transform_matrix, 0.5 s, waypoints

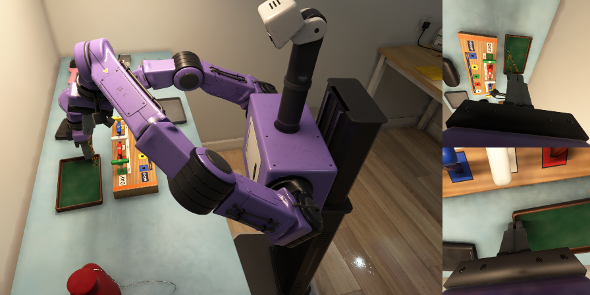R 643 -137 23, 0 0 -100, -24 97 0, 4. L 558 24 260, 31 -14 -94, 94 19 28, 1. Base. Camera 296 670 768, -8 -75 -66, -100 6 6
right matrix: -0.971 -0.241 0.004 0.643 -0.241 0.971 0.001 -0.137 -0.004 0.000 -1.000 0.023; gripper: 0.004
left matrix: -0.141 0.939 0.312 0.558 0.971 0.193 -0.141 0.024 -0.193 0.283 -0.939 0.260; gripper: 0.001
base: 0.000 0.000 0.000

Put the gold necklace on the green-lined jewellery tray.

right matrix: -0.970 -0.243 0.003 0.643 -0.243 0.970 0.001 -0.137 -0.003 0.001 -1.000 0.020; gripper: 0.000
left matrix: -0.126 0.932 0.341 0.631 0.954 0.208 -0.215 0.005 -0.271 0.298 -0.915 0.199; gripper: 0.000
